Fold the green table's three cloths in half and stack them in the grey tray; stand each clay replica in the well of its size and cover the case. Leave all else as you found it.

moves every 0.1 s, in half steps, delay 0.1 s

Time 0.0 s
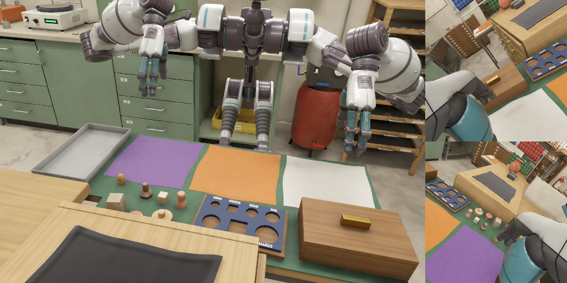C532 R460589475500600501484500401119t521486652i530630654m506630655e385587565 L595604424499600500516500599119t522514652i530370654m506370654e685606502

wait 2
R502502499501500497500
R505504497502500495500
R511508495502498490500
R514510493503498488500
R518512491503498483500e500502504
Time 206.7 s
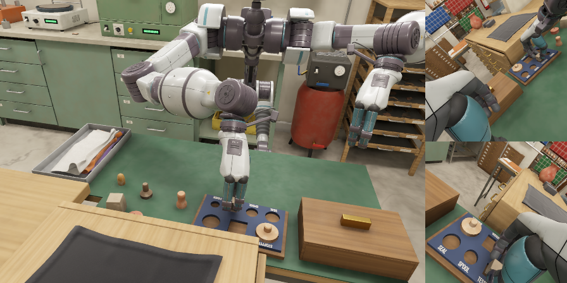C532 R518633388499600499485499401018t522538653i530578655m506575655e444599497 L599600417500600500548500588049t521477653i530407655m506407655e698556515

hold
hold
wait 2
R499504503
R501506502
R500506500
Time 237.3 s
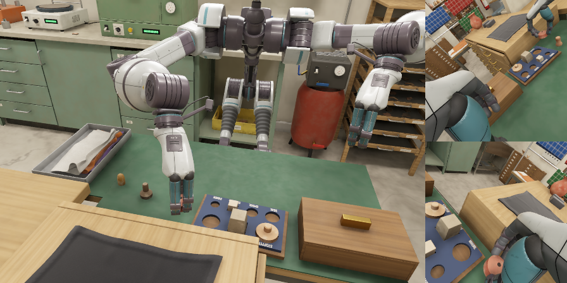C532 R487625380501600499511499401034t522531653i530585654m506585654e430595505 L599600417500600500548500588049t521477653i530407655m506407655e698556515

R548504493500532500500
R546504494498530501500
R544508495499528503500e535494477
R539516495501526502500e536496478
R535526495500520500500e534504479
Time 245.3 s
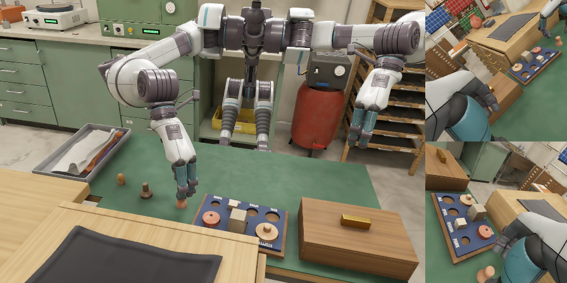C532 R485627397500600499536499407048t521523653i530592654m506592655e418599516 L599600417500600500548500588049t521477653i530407655m506407655e698556515

hold
R500502500t500502500i500499500m500499500
R498504501t501505499i500497499m500498499e496494502
R499508503t500503500i500497500m500497500
R499510503t500502500i500499500m500499500
R501514502t500505499i500497500m500498500
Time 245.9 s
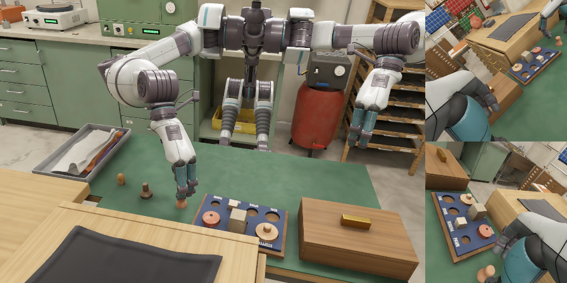C532 R485627397500600499536499407043t522527653i530590654m506590654e418599516 L599600417500600500548500588049t521477653i530407655m506407655e698556515

R500512500t500499500i500501500m500499500
R500512500t500498500i500500501
R501512502
R501512502m500501500
R500512500
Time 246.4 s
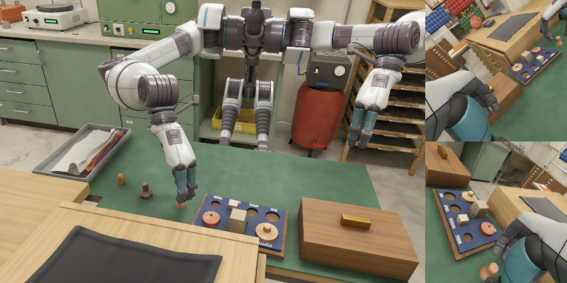C532 R485631397500600499536499407042t521527653i530589655m506589654e418601517 L599600417500600500548500588049t521477653i530407655m506407655e698556515

R500512500
R500512500
R500512500
R500512500
R500512500
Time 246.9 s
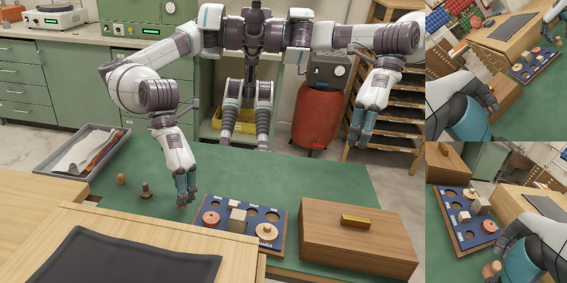C532 R485634397500600499536499407042t521527653i530589655m506590654e418602517 L599600417500600500548500588049t521477653i530407655m506407655e698556515

R500510500
R500506500
R500502500
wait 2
Rt500501500i500496499m500498500
Rt500504500i500493499m500495500
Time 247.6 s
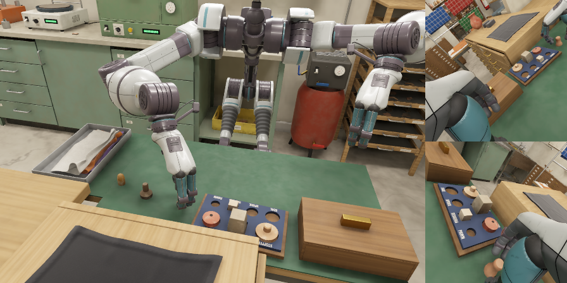C532 R485636397500600499536499407042t521527653i530588655m506589654e418603518 L599600417500600500548500588049t521477653i530407655m506407655e698556515

hold
Rt500504500i500496500m500495500
Rt500503500i500496500m500495500
Rt500503500i500496500m500495500
Rt500503500i500496500m500495500
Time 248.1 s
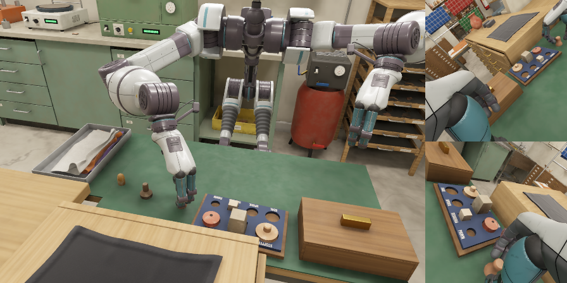C532 R485636397500600499536499407028t522532653i530580654m506581654e418603518 L599600417500600500548500588049t521477653i530407655m506407655e698556515

Rt500503500i500496500m500495500
Rt500504500i500496500m500495500
Rt499504500i500496500m500495500
Rt499504500i500496500m500495500
Rt500504500i500496500m500495500
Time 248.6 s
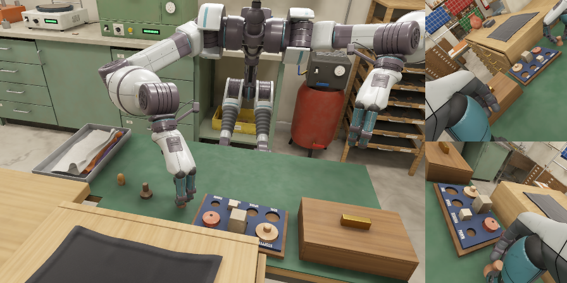C532 R485636397500600499536499407017t521537653i530574654m506574655e418603518 L599600417500600500548500588049t521477653i530407655m506407655e698556515

Rt500501500i500495500m500499500
Rt500501500i500499500m500499500
Rt500505499i500498499m500498499
Rt501507498i500498498
hold
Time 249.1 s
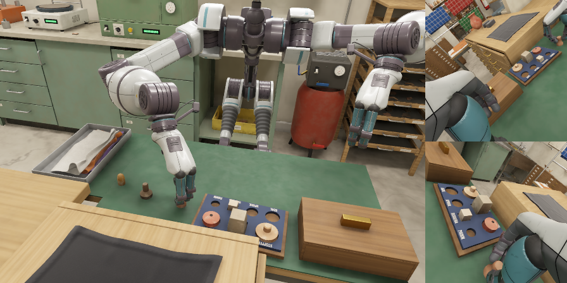C532 R485636397500600499536499407013t521539653i530572654m506572655e418603518 L599600417500600500548500588049t521477653i530407655m506407655e698556515

Rt500507499i500496499m500496499
Rt500506499
hold
hold
hold
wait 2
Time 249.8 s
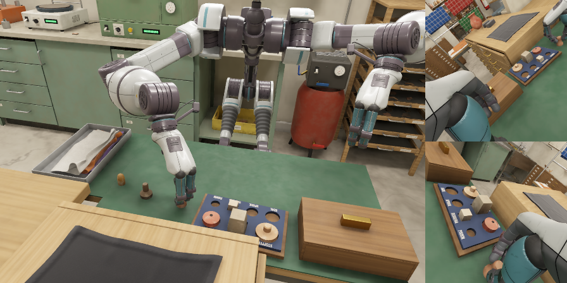C532 R485636397500600499536499407012t522539653i530571654m505572655e418603518 L599600417500600500548500588049t521477653i530407655m506407655e698556515

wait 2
R500490500
R500478500
R502460499
R506448499
R518446500e507470486
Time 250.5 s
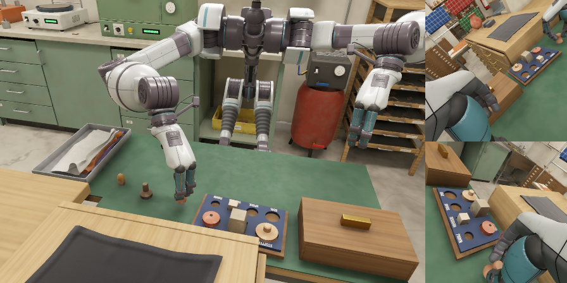C532 R485629397500600499536499407012t522539653i530571654m505572655e418600516 L599600417500600500548500588049t521477653i530407655m506407655e698556515

R535454499500498500500
R556468498
R573480496501496502500
R581490493501496502500
R579496489500496500500e541494465
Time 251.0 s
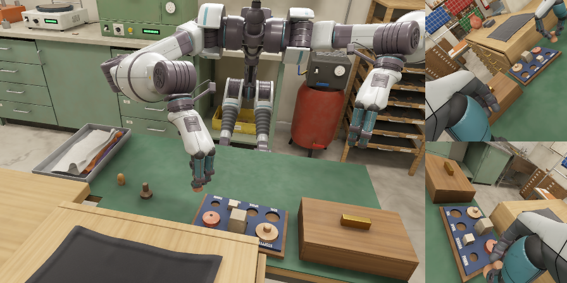C532 R500621396500600499538499407012t522539653i530571654m505572655e425596509 L599600417500600500548500588049t521477653i530407655m506407655e698556515

R576500488500496500500e542494467
R575500487500496500500e545496468
R575498485499496498500e548496466
R572502484499496498500
R570506480500496500500
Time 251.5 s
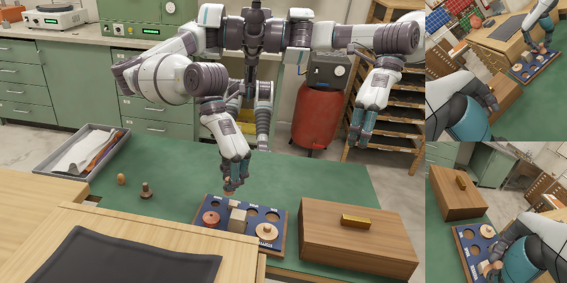C532 R519621393501600500541499409012t522539653i530571654m505572655e437595501 L599600417500600500548500588049t521477653i530407655m506407655e698556515

R565514474500496500500
R551524472500496500500
R533534476
R515532484t499507498m501495498
R504524494m501496498
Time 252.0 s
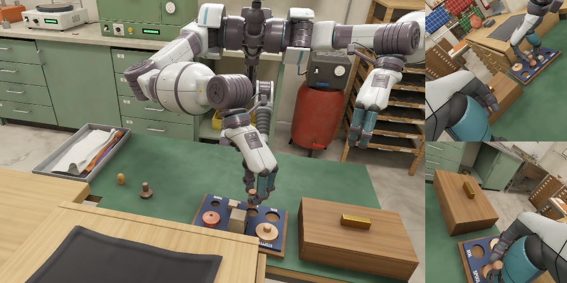C532 R531627387500600500543500410012t522539653i530571654m506571655e448597495 L599600417500600500548500588049t521477653i530407655m506407655e698556515

R499512498t499506498
hold
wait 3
Rt500508498
hold
hold
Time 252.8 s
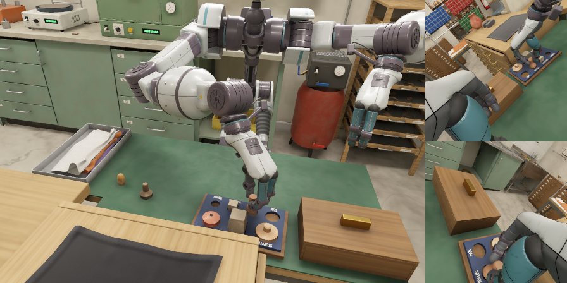C532 R531629386500600500543500410012t521539653i530571654m506571655e448598496 L599600417500600500548500588049t521477653i530407655m506407655e698556515

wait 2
R502502499
hold
R501504497
R501504497
R502506499
hold
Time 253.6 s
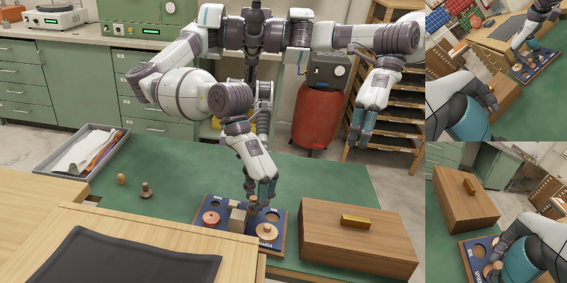C532 R531630386500600500543500410012t521539653i530571654m506571655e448599495 L599600417500600500548500588049t521477653i530407655m506407655e698556515

R500504500
R500504500
R500506500
R500506500
R500506500
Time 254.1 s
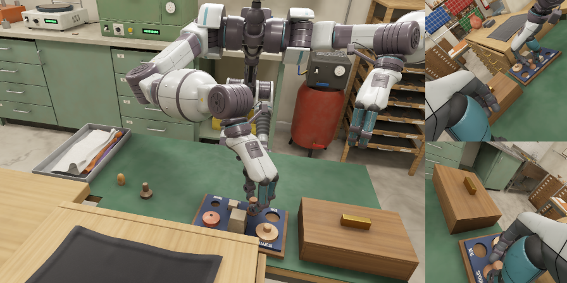C532 R531631386500600500543500410012t521539653i530571654m506571655e448600496 L599600417500600500548500588049t521477653i530407655m506407655e698556515

R500506500e496496502
R500506500
R500504500
R500504500
R500502500
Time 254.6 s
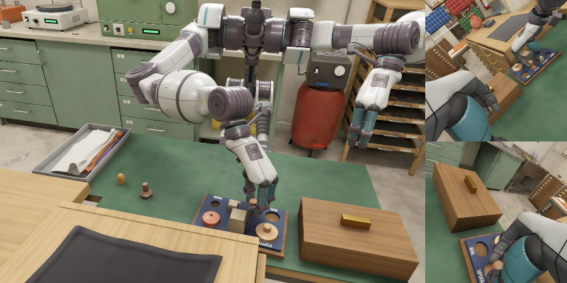C532 R531632386500600500543500410012t521539653i530571654m506571655e448599496 L599600417500600500548500588049t521477653i530407655m506407655e698556515

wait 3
R500502500
Rm500495497
hold
hold
Rt500504499i500498499m500498499
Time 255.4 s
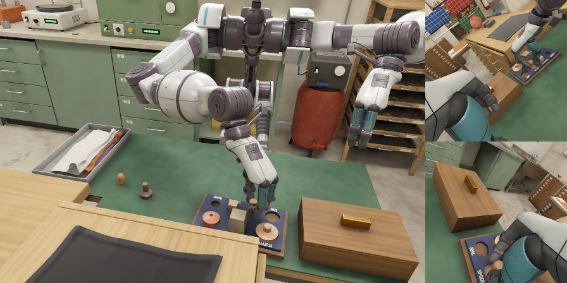C532 R531633386500600500543500410012t521539653i530571654m506571654e448599496 L599600417500600500548500588049t521477653i530407655m506407655e698556515

Rt500499500i500499500m500500501
Ri500501500m500501500
Rt500499500i500501500
Rt500499500i500502500m500501500
Rt500499500m500502500
Rt500495500i500506500m501506500
Rt500492500i500510500m500512500
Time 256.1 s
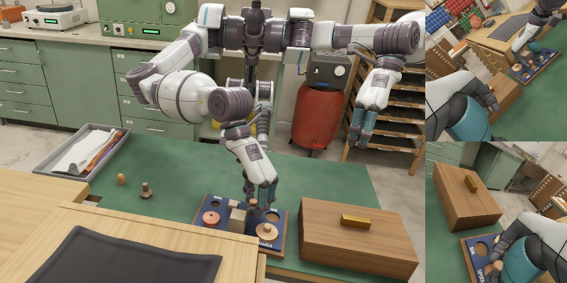C532 R531633386500600500543500410019t521536653i530575654m506575655e448600496 L599600417500600500548500588049t521477653i530407655m506407655e698556515

Ri500510500
Rt500497500
hold
Rt500501500
hold
Ri500501500
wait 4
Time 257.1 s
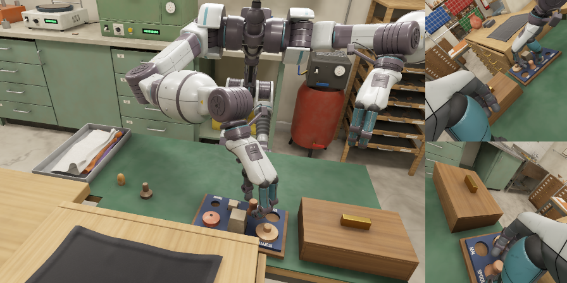C532 R531633386500600500543500410034t521530653i530585654m506585655e448599496 L599600417500600500548500588049t521477653i530407655m506407655e698556515

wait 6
R500492500
R500482500
R500468500
R498460501t500498500i500502500m500502500
R495456503t500497500i500503500m500503500
R487460506498502501500
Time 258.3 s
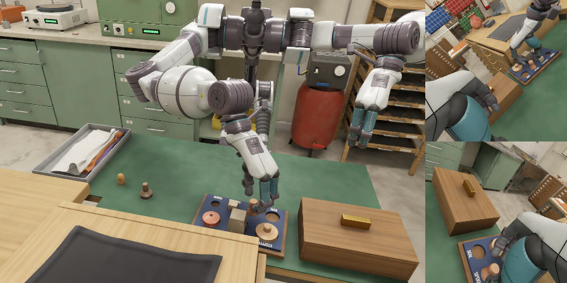C532 R531626386500600500543500410036t521530653i530586654m506586655e448596495 L599600417500600500548500588049t521477653i530407655m506407655e698556515

R465472519498506501500
R439482531500508500500t500499500i499501500m500502500e443494529
R426492530500508500500t500497500i499503500m500503500e437496534
R426496526500508500500i500503500e443500534
R431502522500508500500e449504533
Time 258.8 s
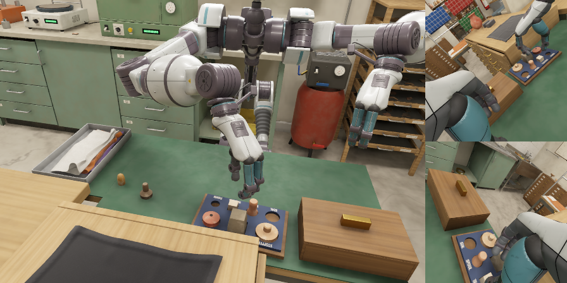C532 R518620392500600498538498408043t521526653i530590654m506590655e436595502 L599600417500600500548500588049t521477653i530407655m506407655e698556515

R432502519502508499500e452504534
R431502517502508499500e455502532
R429502518500508500500e454502535
R426502517500508500500
R428502516500508500500
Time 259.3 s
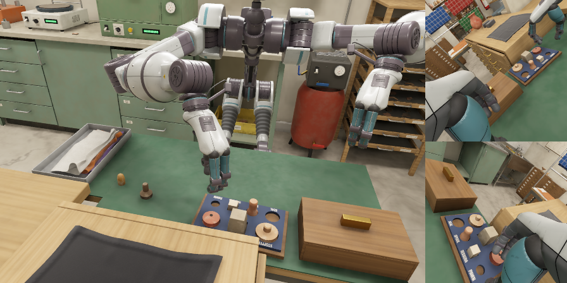C532 R500621397500600498532498405046t521525653i530591654m506591655e423596511 L599600417500600500548500588049t521477653i530407655m506407655e698556515

R428504516502508499500
R430506515503508501500
R430506515501508502500e462496536
R430504515500508500500
R429506518500508500500
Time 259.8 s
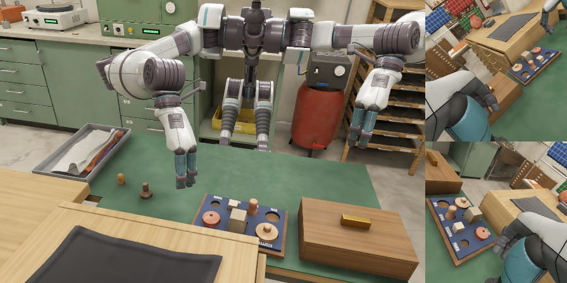C532 R482622401500600498525499403046t521525653i530591654m506591655e413596520 L599600417500600500548500588049t521477653i530407655m506407655e698556515

R431512517
R436516515500504500500
R440520513
R450520510500504500500e478500528
R458514509
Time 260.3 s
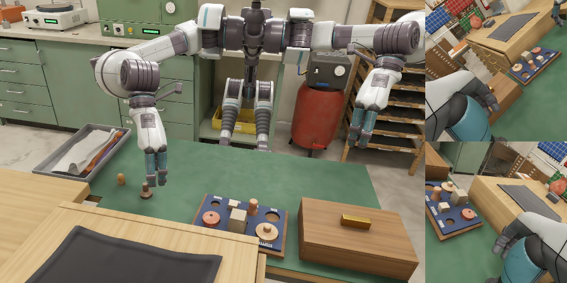C532 R465626405500600498521498402046t521525653i530591654m506591655e406598529 L599600417500600500548500588049t521477653i530407655m506407655e698556515

R472510507
R484508503
R494504501
hold
hold
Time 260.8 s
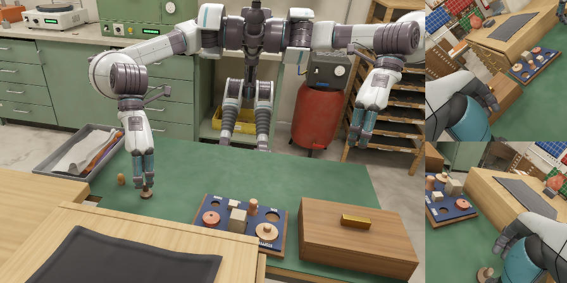C532 R460627406500600498520498402046t521525653i530591654m506591655e404598532 L599600417500600500548500588049t521477653i530407655m506407655e698556515

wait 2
R500502500t501501500m500499499
R500506500t501505500i500498500m500498500
R500508500t500502500i500499500
R500510500t500501500
R500512500m500499500
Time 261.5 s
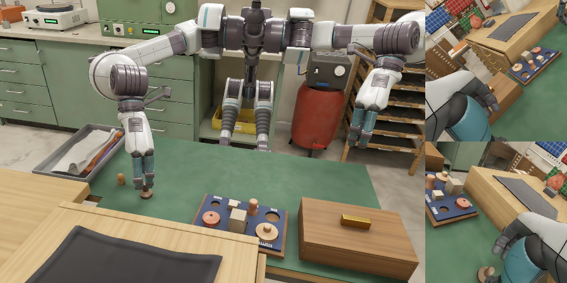C532 R460629406500600498520498402041t521528653i530590654m506589655e404599532 L599600417500600500548500588049t521477653i530407655m506407655e698556515

R500512500t500502500i500496500m500497500
R500512500i500498500m500498500
R500512500t500500501i500499500
R500512500t500499500m500499500
R500512500t500503500i500497500m500498500
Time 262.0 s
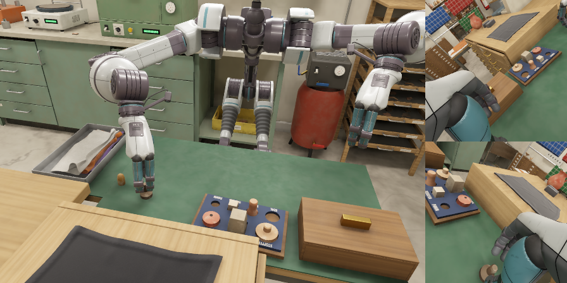C532 R460632406500600498520498402038t521529653i530588654m506587655e404600532 L599600417500600500548500588049t521477653i530407655m506407655e698556515

R500512500t500501500i500498500m500499500
R500512500
R500512500m500501500
R500512500
R500510500
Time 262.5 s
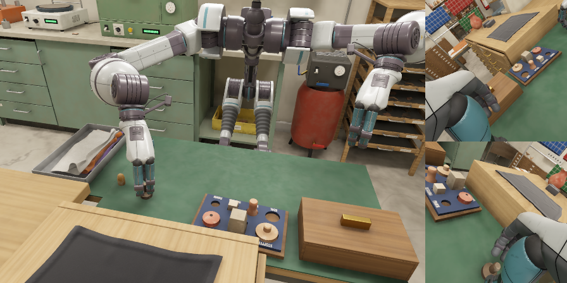C532 R460635406500600498520498402036t522530653i530586654m506586655e404601533 L599600417500600500548500588049t521477653i530407655m506407655e698556515

hold
R500502500
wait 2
Rt500504500i500497500m500496500
Rt500506500i500496500m500494500
Rt500506500i500496500m500494500
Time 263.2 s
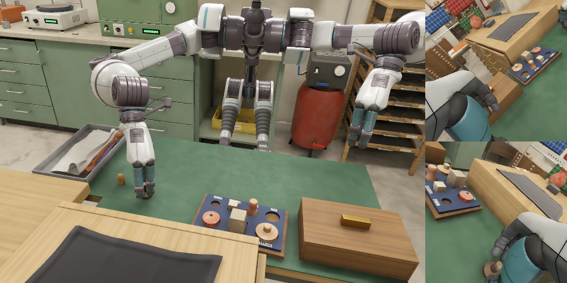C532 R460636406500600498520498402032t522532654i530584654m506584655e404602533 L599600417500600500548500588049t521477653i530407655m506407655e698556515

Rt500505500i500495500m500494500
Rt500505500i500495500m500494500
Rt500505500i500495500m500494500
Rt500505500i500495500m500494500
Rt500505500i500495500m500494500
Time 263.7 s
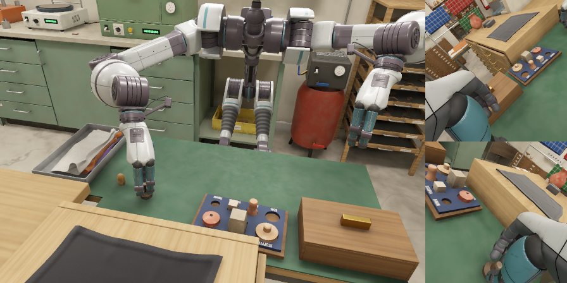C532 R460636406500600498520498402015t522540654i530577655m506574655e404602533 L599600417500600500548500588049t521477653i530407655m506407655e698556515

Rt499505500i500495500m500494500
Rt499503500i500495500m500494500
Rt499500499i500495500m500499499
hold
Rt500507498i500499499m500496498
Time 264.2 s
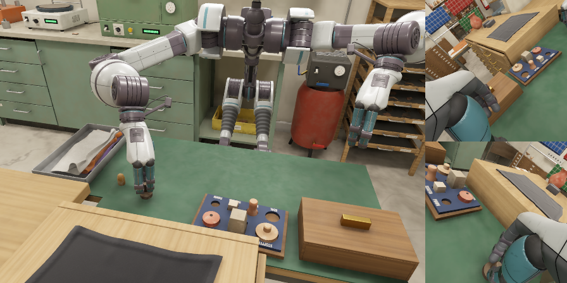C532 R460636406500600498520498402008t521542654i530570655m506570655e404602533 L599600417500600500548500588049t521477653i530407655m506407655e698556515

Rt501511498i500498499m500495499
Ri500498499
Ri500496499
Rm501495498
Ri499496498
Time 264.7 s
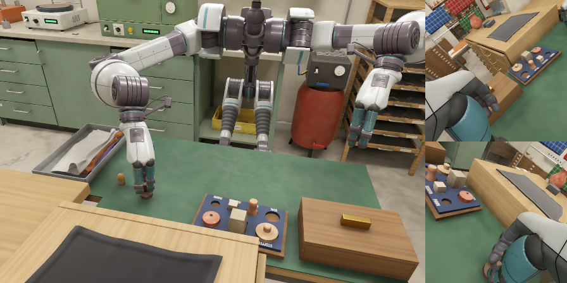C532 R460636406500600498520498402004t522545654i530570655m505569656e404602533 L599600417500600500548500588049t521477653i530407655m506407655e698556515

hold
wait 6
Rt499507498
hold
hold
R500494500
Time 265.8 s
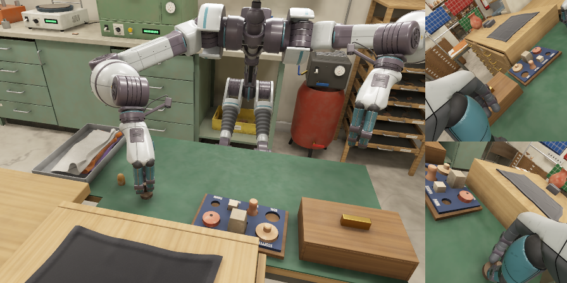C532 R460636406500600498520498402005t522545654i530570654m506569656e404602533 L599600417500600500548500588049t521477653i530407655m506407655e698556515

R500486500
R500474500
R503466501
R508464498
R514466498e505480487
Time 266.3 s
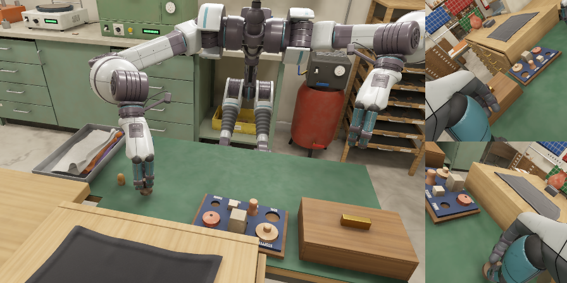C532 R460630406500600498520498402005t522545654i530570654m506569656e404600532 L599600417500600500548500588049t521477653i530407655m506407655e698556515

R528470493502502499500
R546472489t498507498i500496499
R564480485
R571480482501500502500
R576484482e537490456
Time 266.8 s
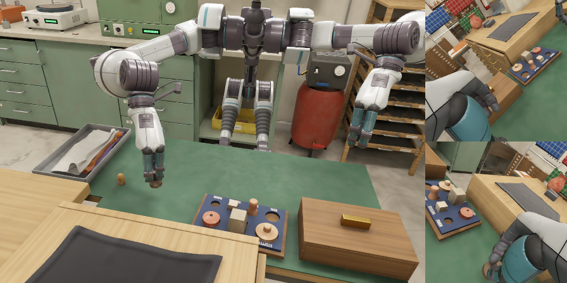C532 R471623404501600499519499402005t522545654i530570654m506569656e410597524 L599600417500600500548500588049t521477653i530407655m506407655e698556515

R574486483e538490458
R569488483e537492461
R566490485e536494463
R563492484
R562490482
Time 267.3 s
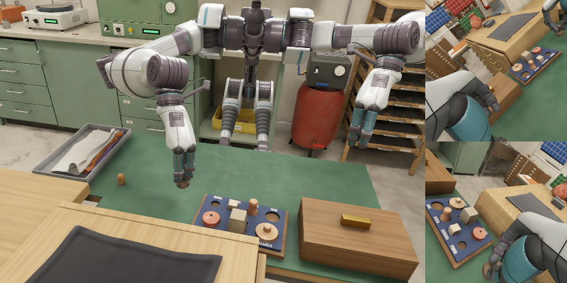C532 R489620399500600500519500402005t522545654i530570654m506569656e420595514 L599600417500600500548500588049t521477653i530407655m506407655e698556515

R562490482499498498500
R563490484
R562492482
R564494481e542488467
R564498481
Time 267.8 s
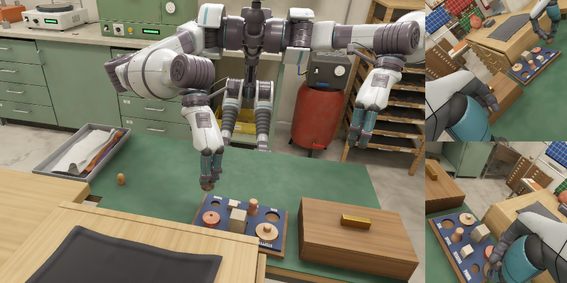C532 R505618394501600500520500402005t522545654i530570654m506569656e431594505 L599600417500600500548500588049t521477653i530407655m506407655e698556515

R564498481498498501500
R567500482
R570500480
R574500478
R574500478500498500500e558488468
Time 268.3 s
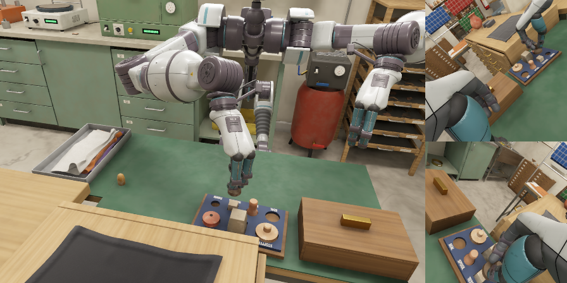C532 R522618389501600500521499402005t522545654i530570654m506569656e444593497 L599600417500600500548500588049t521477653i530407655m506407655e698556515

R570500480
R564502481
R556506483t497507498
R545508483498498501500
R532522487
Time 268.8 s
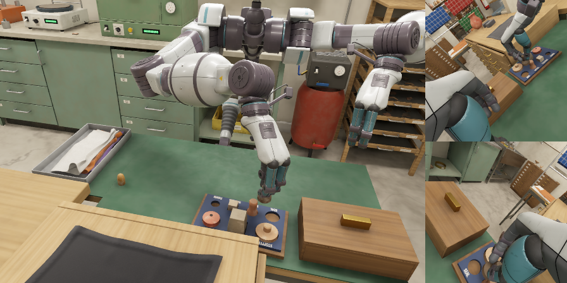C532 R539619384500600500521500402005t522544654i530570654m506569656e457591490 L599600417500600500548500588049t521477653i530407655m506407655e698556515

R520538491
R509544496e504518500
R504538498e499514503
R500526500
R500514500
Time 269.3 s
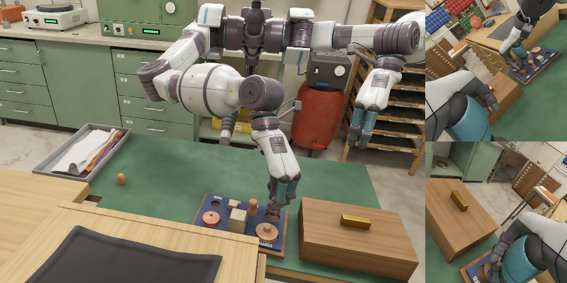C532 R543628382500600500522500402005t521544654i530570654m506569656e459595490 L599600417500600500548500588049t521477653i530407655m506407655e698556515

R500506500
hold
hold
hold
R501500502
hold
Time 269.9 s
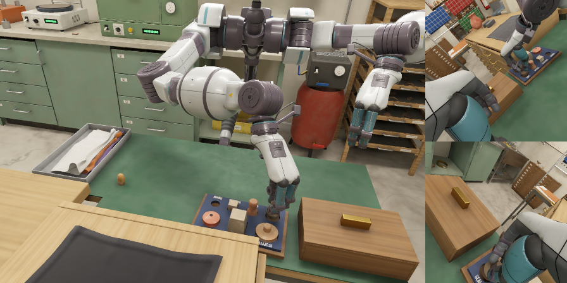C532 R543629382500600499522499402005t521544654i530570654m506569656e459596490 L599600417500600500548500588049t521477653i530407655m506407655e698556515

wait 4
R502502499
R502504499
R502506499
R500506500
R500506500
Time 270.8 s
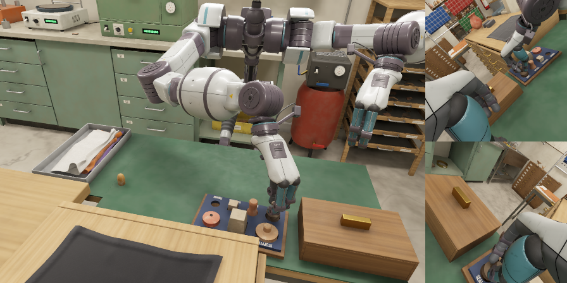C532 R543630382500600499522499402005t521544654i530570654m506569656e460596490 L599600417500600500548500588049t521477653i530407655m506407655e698556515

R500504500
R500504500
R500506500
R500506500
R500506500
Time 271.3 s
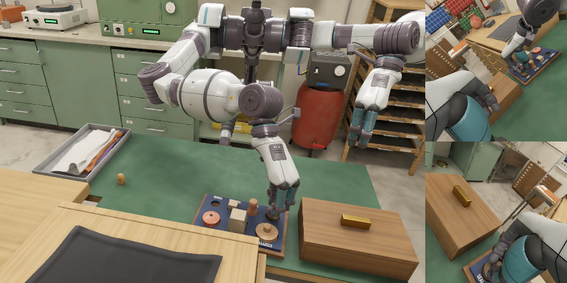C532 R543631382500600499522499402005t521544654i530570654m506569656e459597491 L599600417500600500548500588049t521477653i530407655m506407655e698556515

R500504500
R500504500
R500504500
R500504500
R500504500
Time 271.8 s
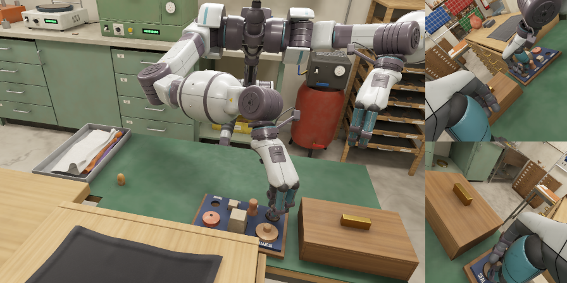C532 R543632382500600499522499402005t521544654i530570654m506569656e460598491 L599600417500600500548500588049t521477653i530407655m506407655e698556515

R500500500
hold
hold
hold
hold
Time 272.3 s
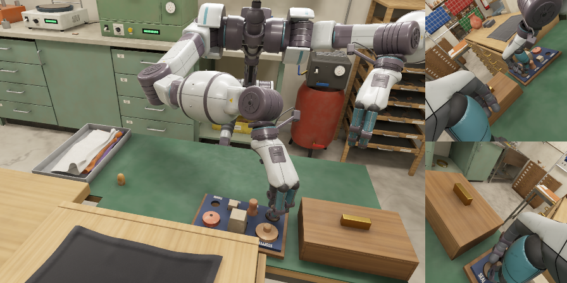C532 R543632382500600499522499402005t521544654i530570654m506569656e459598491 L599600417500600500548500588049t521477653i530407655m506407655e698556515

hold
Rt499505498i500498499m500496498
Rt500501500i500499500m500499500
Rt500499500i500501500m500501500
hold
Rt500499500i500501500m500501500
Ri500501500m500502500
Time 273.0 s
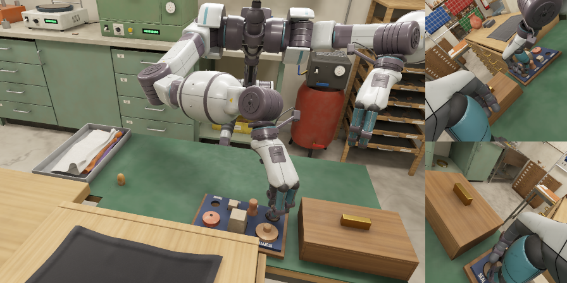C532 R543632382500600499522499402008t522542654i530571655m505571656e459598491 L599600417500600500548500588049t521477653i530407655m506407655e698556515

Rt500496500i500505500m500505500
Rt499493499i500509500m501511499
Rt500492499i500511500m501511499
Ri500506500m500506499
Rt500498500
